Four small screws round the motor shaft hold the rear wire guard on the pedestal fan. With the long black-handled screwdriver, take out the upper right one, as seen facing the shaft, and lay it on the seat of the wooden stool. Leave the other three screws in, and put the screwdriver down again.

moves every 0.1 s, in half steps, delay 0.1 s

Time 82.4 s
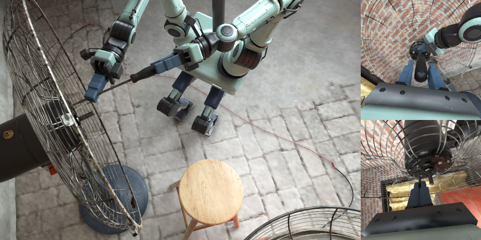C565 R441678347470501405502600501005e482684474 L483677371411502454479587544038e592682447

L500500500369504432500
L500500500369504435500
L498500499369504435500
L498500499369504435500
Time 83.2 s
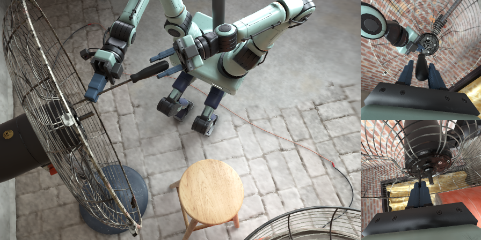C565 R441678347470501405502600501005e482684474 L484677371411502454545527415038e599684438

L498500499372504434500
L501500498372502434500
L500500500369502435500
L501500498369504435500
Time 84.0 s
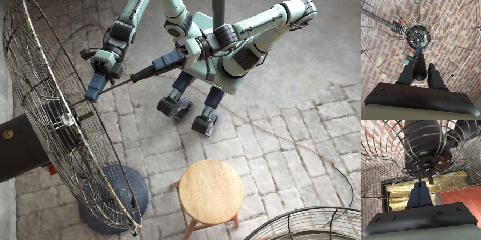C565 R441678347470501405502600501005e482684474 L483677371411502454501400494038e600685435

L500502500438502468500
L500500500476500486500
hold
hold
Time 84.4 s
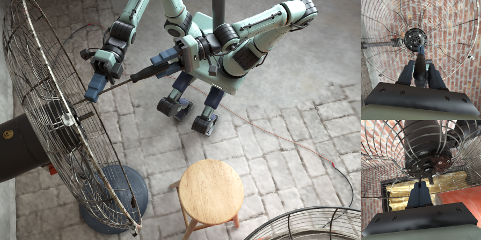C565 R441678347470501405502600501005e482684474 L483677371411503454486404522038e600685435

hold
L499500497502500501462
L500500496509500504500
L500500496544500524500
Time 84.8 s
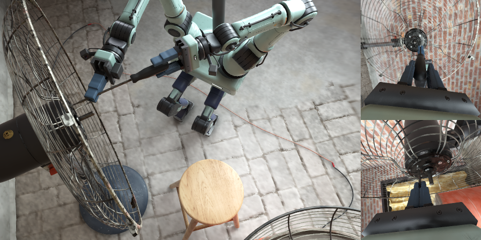C565 R441678347470501405502600501005e482684474 L484677371411503454486403520026e600685435

L499498497586498546500
L498498499617496561500
L498498499629496564500
L498498499630496567500
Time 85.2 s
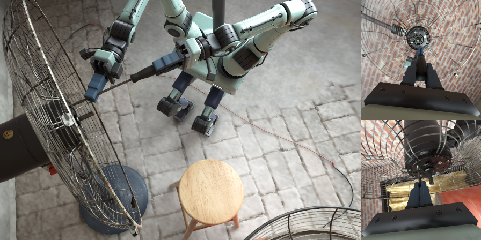C565 R441678347470502404502600501005e482684474 L484677371411503454517409461026e600685436

L498500499630496567500
L498500499631496565500
L499500497631496565500
L498500499631496565500
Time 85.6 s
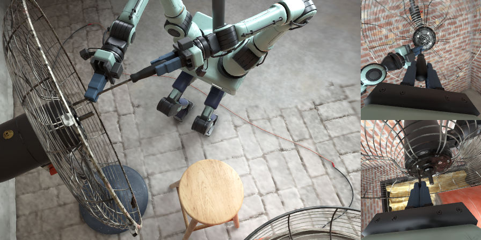C565 R441678347470502405502600501005e482684474 L484677371411502454544477413026e599685437

L497500501631496565500
L498500499630498567500
L498500499630498567500
L498500499630498567500e487494518
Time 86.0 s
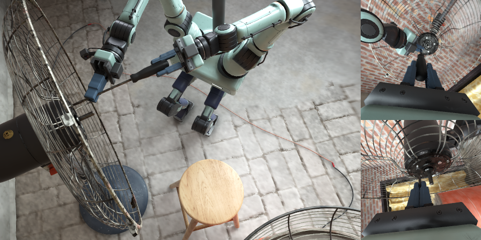C565 R441678347470502405502600501005e482684474 L484677371411502454538561431026e598684438

L497500501631498565500e482492529
L497500501631498565500
L497500501631496565500
L497500501630498567500
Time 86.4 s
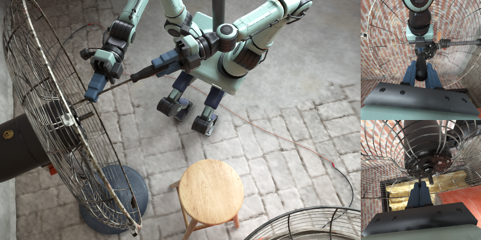C565 R441678347470502404502600501006e482684474 L484677371412502453503600500026e595683444

L497500501630498567500e478494527
L498500499630498567500
L497498501631498565500
L497498501632498566500
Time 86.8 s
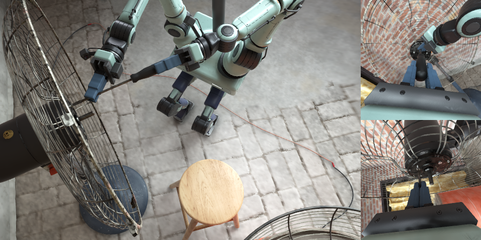C565 R441678347471502404502600501006e482684474 L484677371411502454466564569026e591682448

L497498501631498568500
L497500501631498568500e488498512
L498498499630498567500
L498498499630498567500
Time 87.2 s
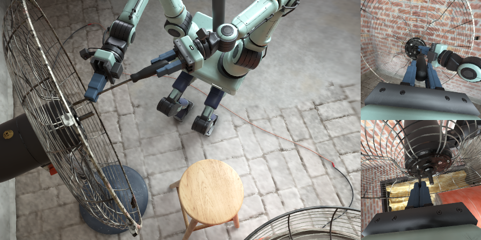C565 R441678347470501404502600501005e482684474 L484677371411502454454479586026e589681451

L497498501631496565500
L497498501631496568500
L498498499624498565500e493498505
L499500497587498544500
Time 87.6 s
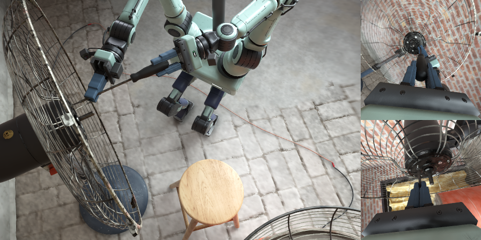C565 R441678347470502404502600501005e482684474 L484677372412502453477411540026e588681452

L499498497544500524500
hold
hold
hold
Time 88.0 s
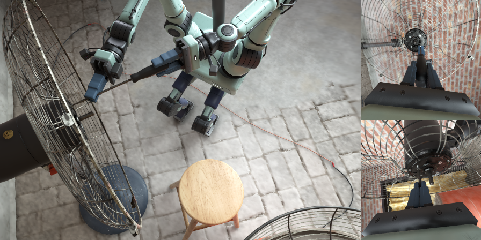C565 R441678347470501404502600501005e482684474 L484677371411502454486403522026e588681452

L498498499500500500512
hold
hold
hold
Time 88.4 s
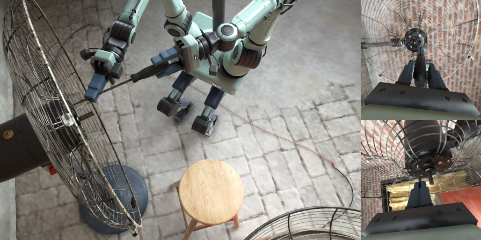C565 R441678347470501405502600501005e482684474 L484677371411502454486403521038e588681452

L498502499493500497500
L500502500455502478500
L500502500413502456500
L501500498382504441500
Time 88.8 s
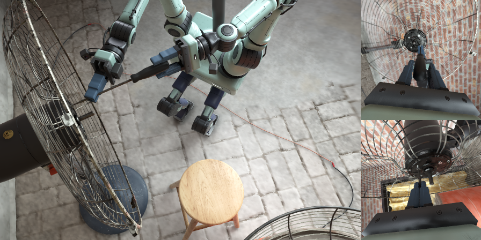C565 R441678347470501405502600501005e482684474 L484677372411502454476413543038e588681451

L501500498374502435500
L501500498369504435500e504502495
L500500500369504435500
L498500499369504435500
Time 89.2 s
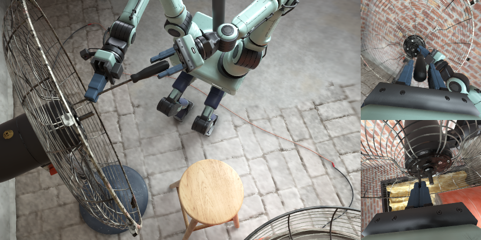C565 R441678347470501405502600501005e482684474 L484677371411502454454483587038e589681450

L498500499369502435500
L498500499369502435500
L500502500370502433500
L500502500370504433500e511502487
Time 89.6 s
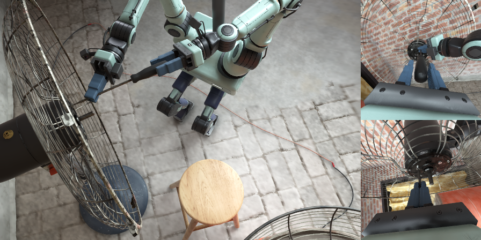C565 R441678347470501405502600501005e482684474 L484677371412502453466566567038e592682448

L500500500369504432500
L499500497369504435500
L499500497369504435500
L498500499370504433500
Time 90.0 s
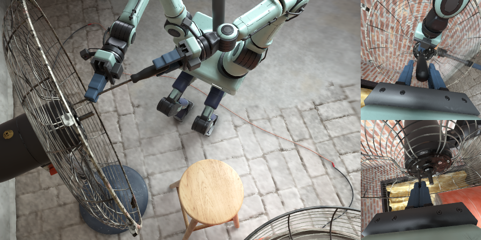C565 R441678347470501405502600501005e482684474 L484677371411502454504600496038e595683443

L499500502370502433500
L499500502369502435500
L500502500369504435500
L498500499369504435500
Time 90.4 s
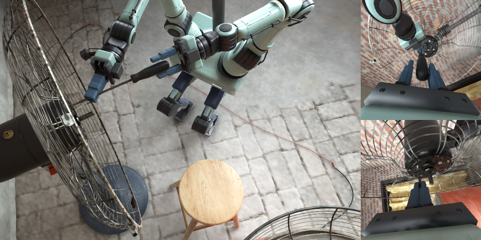C565 R441678347470501405502600501005e482684474 L484677372411502454539558428038e599684439

L498502499370504433500
L498500499372504434500
L501500498371502436500
L501500498371502436500
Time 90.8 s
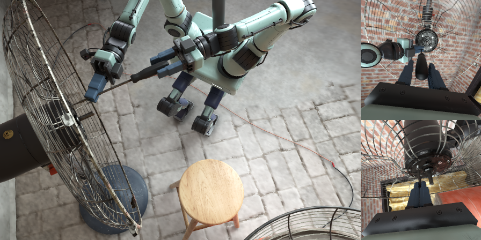C565 R441678347470501405502600501005e482684474 L484677371411502454544472414038e600685437

L500500500369504435500
L498500499370504433500
L498502499370504433500
L498500499371502436500
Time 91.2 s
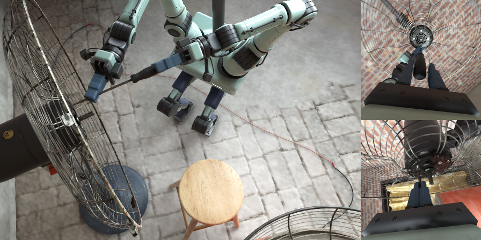C565 R441678347470501405502600501005e482684474 L484677371411503454515407465038e600685435

L498500499378502439500
L500500500416502457500
L500500500457502479500
hold
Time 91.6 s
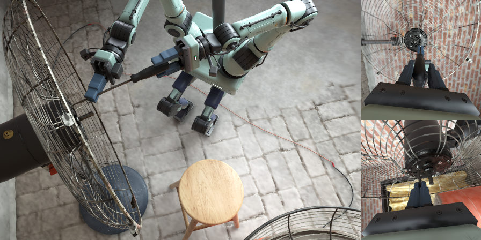C565 R441678347470501405502600501005e482684474 L484677372411502454487403521038e601685435

L499502497498500499500
hold
hold
L500500500502500501462
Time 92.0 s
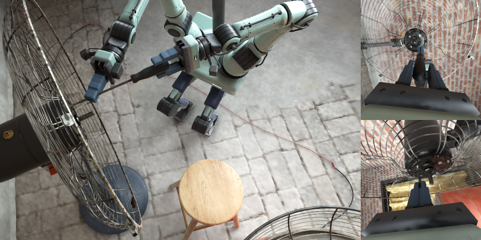C565 R441678347470501405502600501005e482684474 L484677371411502454486403522038e601685435

L500500500509500504500
L498498499544498524500
L498498499587498544500
L498498499617496561500
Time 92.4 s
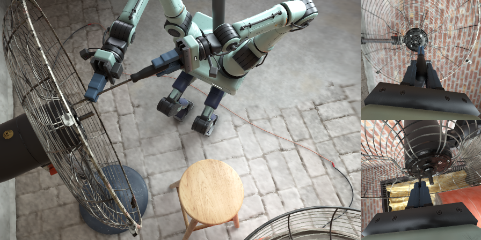C565 R441678347470502404502600501005e482684474 L484677371411503454498400499026e600685435

L498498499628496566500
L498498499631496565500
L498500499631496565500
L498500499631496565500
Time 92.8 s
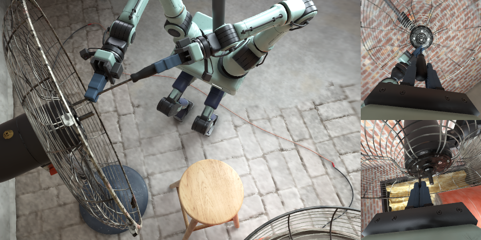C565 R441678347470502405502600501006e482684474 L484677371411502454534437430026e600685436

L498500499631496565500
L498500499631498565500
L498500499631498565500
L498502499631498565500
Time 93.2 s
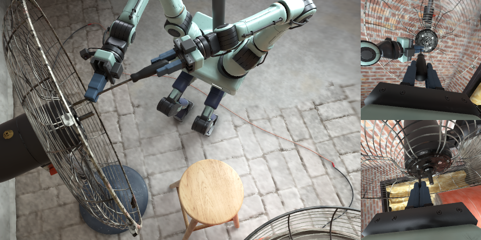C565 R441678347470502405502600501005e482684474 L484677371411502454546521414026e599684437

L497500501631498565500
L497500501631498565500
L497500501631498565500e485494522
L497500501630498567500
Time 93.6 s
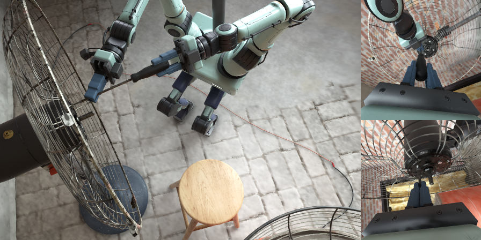C565 R441678347470502405502600501005e482684474 L484677371412502453523590462026e598684440

L497500501630498567500e478492532
L497500501630498567500
L497498501630498567500
L497498501630498567500
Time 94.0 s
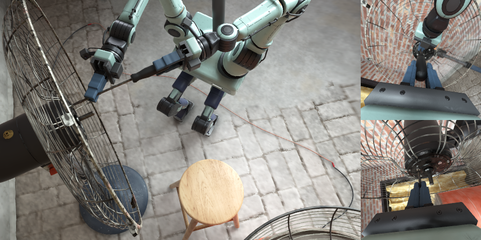C565 R441678347470502404502600501005e482684474 L484677371412502453482591538026e594682446

L498498499630498567500
L498498499630498567500e481496520
L498498499630498567500
L497498501630498567500
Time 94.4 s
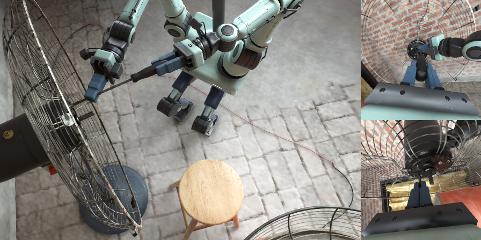C565 R441678347471501404502600501005e482684474 L484677371411502454455524586026e591682449

L497498501631498568500e490498511
L498498499631498568500
L498498499631498568500
L497498501632498566500e492498507
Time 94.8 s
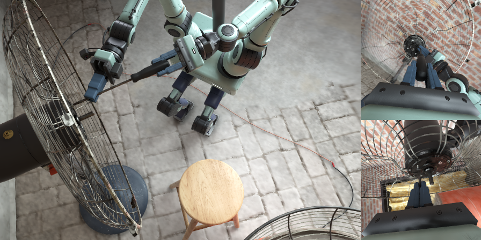C565 R441678347470502404502600501005e482684474 L484677371411502454462439569026e589681451

L498498499623498562500
L497498501586498544500
L497500501544500524500
L498500499
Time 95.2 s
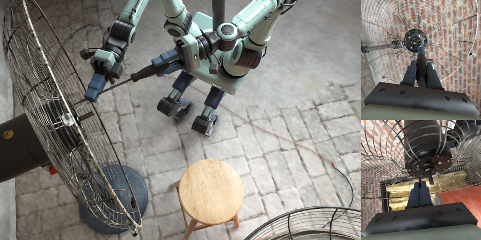C565 R441678347470502404502600501005e482684474 L484677372412503453485404523026e588681452

hold
hold
L498500499500500500512
hold
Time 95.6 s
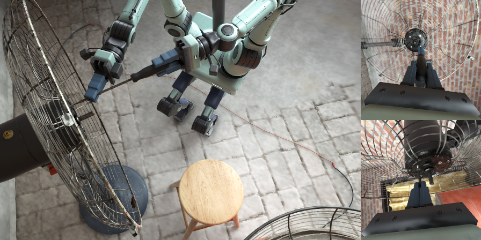C565 R441678347470501405502600501005e482684474 L484677372411502454486403521039e588681452

L499500497
hold
L501500498475502488500
L501500498434502466500
L500500500395504447500e504502497
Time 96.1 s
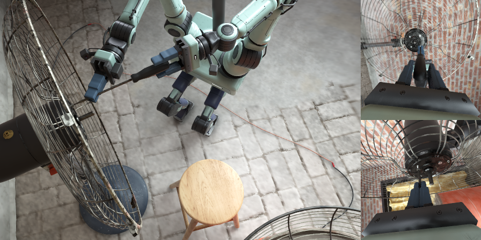C565 R441678347470501405502600501005e482684474 L484677372411502454483406529038e589681452

L500500500375504437500
L500500500369504435500
L500500500369502435500
L498500499369502435500e508500493
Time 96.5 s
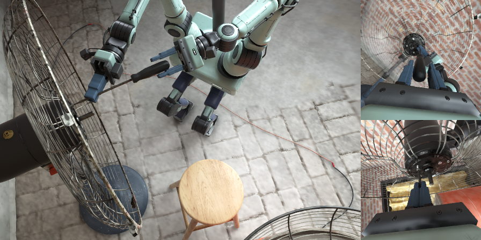C565 R441678347470501405502600501005e482684474 L484677372411502454457462582038e590682450

L498500499370504433500
L499502497370504433500
L500502500370504433500
L500502500369504435500e519504478
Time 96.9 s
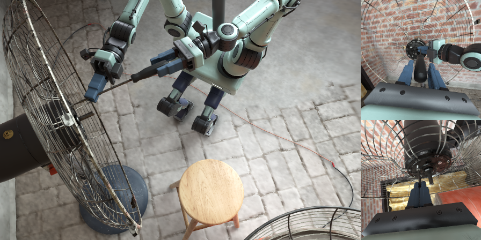C565 R441678347470501405502600501005e482684474 L484677372411503454461548578038e592682448

L500500500369504435500
L499500497369504435500
L499500497369502435500
L498500499369502435500
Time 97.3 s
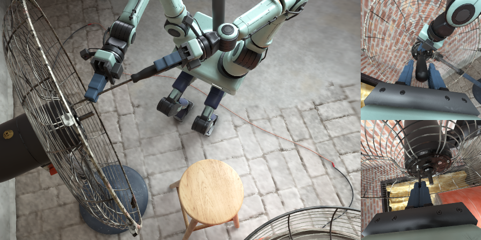C565 R441678347470501405502600501005e482684474 L484677372411502454494598516038e596683444

L499500502369504435500
L500502500370504433500
L498502499370504433500
L498500499369502435500
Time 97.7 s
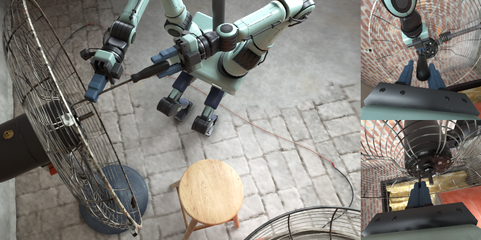C565 R441678347470501405502600501005e482684474 L484677372411502454532575442038e599684439

L498500499369502435500
L500500500371504436500
L501500498372504434500
L501500498372504434500
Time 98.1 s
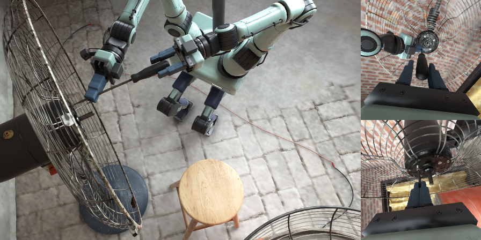C565 R441678347470501405502600501005e482684474 L484677372411502454546494411038e600685437

L498500499369502435500
L498502499369502435500
L498502499369502435500
L500500500372504434500
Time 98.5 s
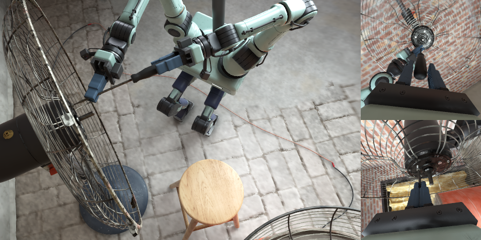C565 R441678347470501405502600501005e482684474 L484677372411502454525418448038e600685436

L500500500372504434500
L501500498395502447500
L498500499437502470500
L499500497475500488500
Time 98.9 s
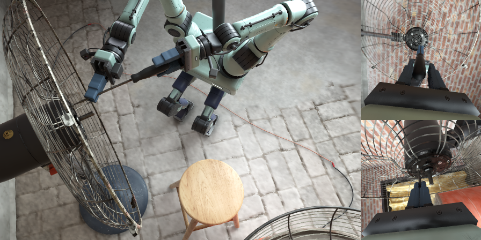C565 R441678347470501405502600501005e482684474 L484677372411502454489402516038e601685435

hold
hold
hold
L500502500502500501462
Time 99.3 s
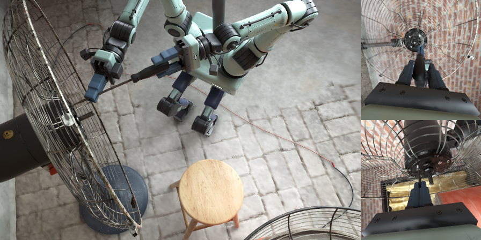C565 R441678347470501405502600501005e482684474 L484677372411502454486403522038e601685435

hold
hold
hold
L500498500523500511500
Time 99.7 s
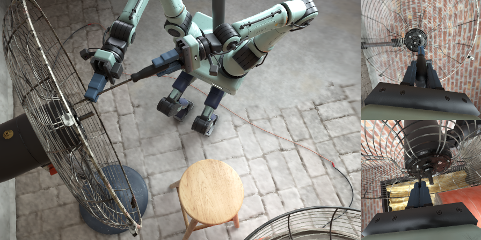C565 R441678347470502405502600501005e482684474 L484677372411502454486403521026e601685435

L498498499564498533500
L498500499604498552500
L498500499622498564500
L498500499627496564500
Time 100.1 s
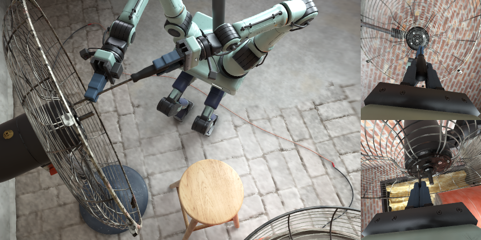C565 R441678347470502405502600501005e482684474 L484677371411502454513405471026e601685436

L498500499627496564500
L498500499627498564500
L498500499628498566500
L498500499629498564500
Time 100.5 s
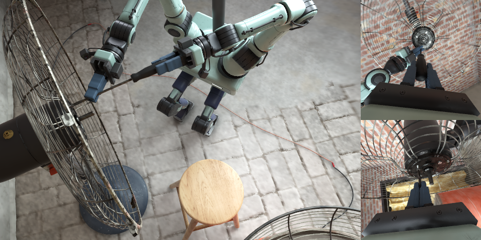C565 R441678347470502405502600501005e482684474 L484677371411502454542463417026e600685436

L497500501627498564500
L497500501627498564500
L497500501627498564500e490496515
L497500501629498564500
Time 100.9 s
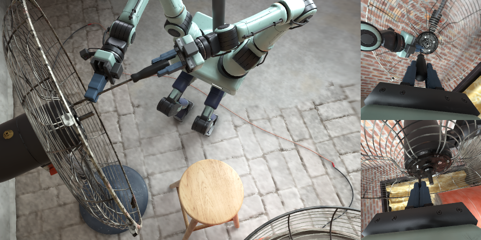C565 R441678347470502405502600501005e482684474 L484677371412502453542548423026e599684438

L498498499628498566500
L497500501626498565500
L498498499626498565500
L498498499627498564500e474490536
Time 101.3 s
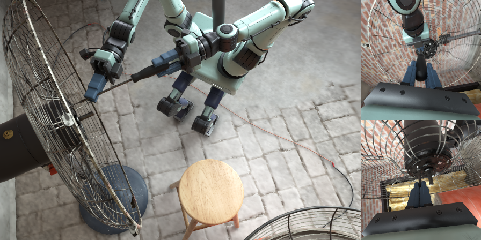C565 R441678347470502404502600501005e482684474 L484677371411502454511598484026e597683441

L498498499629498564500
L497498501605498553500
L497500501564498533500
hold
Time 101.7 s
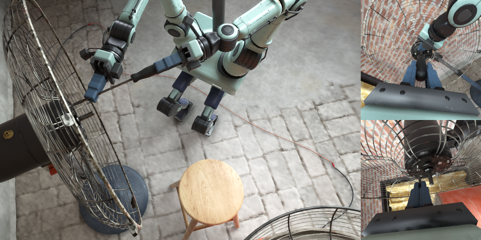C565 R441678347470502405502600501005e482684474 L484677371411502454479586546026e593682447

hold
hold
R499500497500500500517
hold
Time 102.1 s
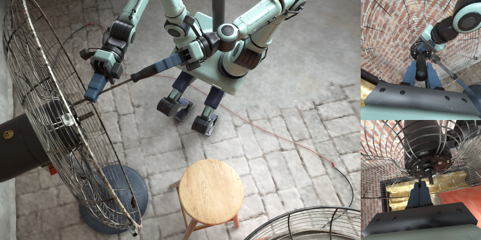C565 R441678347470502405502600501023e482684474 L484677372411502454477585548026e593682447

hold
hold
R498500499
R491500496
R483502489
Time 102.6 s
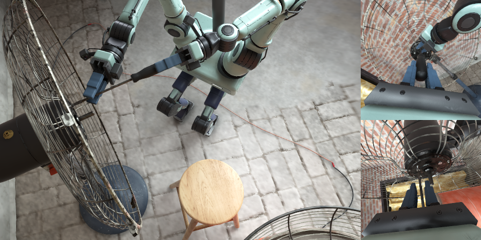C565 R441678347470502404502600501022e481684473 L484677372411502454477585548026e593682447

R469502481
R461502475
R460500476
R464500483
